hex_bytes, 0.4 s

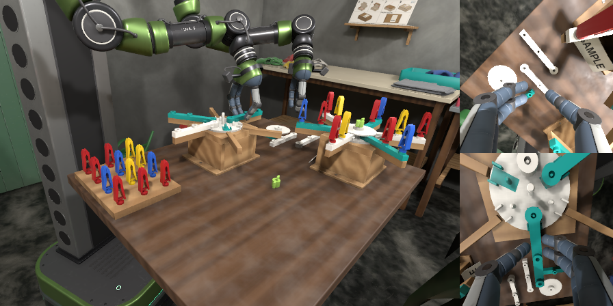R 51 247 815, -5 100 4, -70 -6 71, 18, tips 0 -18 145, 12 17 147, -12 17 147. L 232 242 918, 0 100 1, -1 1 -100, 27, tips 0 23 146, 12 -22 147, -12 -22 147. Base. Camera 354, 2 42 91, 100 -5 0

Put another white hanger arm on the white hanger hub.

8847C266480D8207E6B7C8007A67FE8008587FE8008577FC96A7B469283C7F7498C83800800800800800800800800800800800800
